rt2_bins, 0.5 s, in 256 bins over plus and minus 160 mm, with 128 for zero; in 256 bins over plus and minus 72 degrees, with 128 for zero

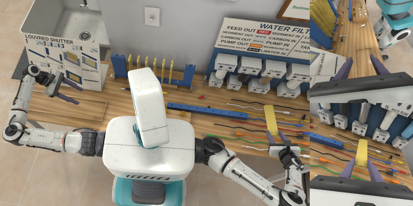R 239 -630 855, 79 -5 -61, 3 -99 12, 49. L 358 405 913, -6 -66 -75, -100 9 0, 70. Base. Camera -210 -33 2106, 42 2 -91, 7 -100 0

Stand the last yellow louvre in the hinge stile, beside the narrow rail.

0 179 185 177 90 147 174 180 128 128 128 128 128 128 116 128 128 128
